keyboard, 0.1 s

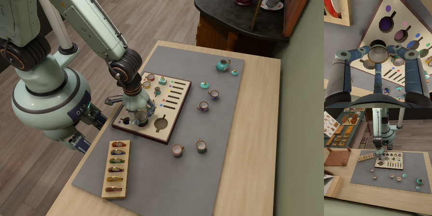R -133 603 416, -1 100 0, 31 0 95, 46, tips 0 -30 146, 27 15 146, -26 16 146. Base. Camera 682, -7 80 60, 100 8 0

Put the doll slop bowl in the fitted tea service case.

> f2 s1 x15 middle 0 -1 0
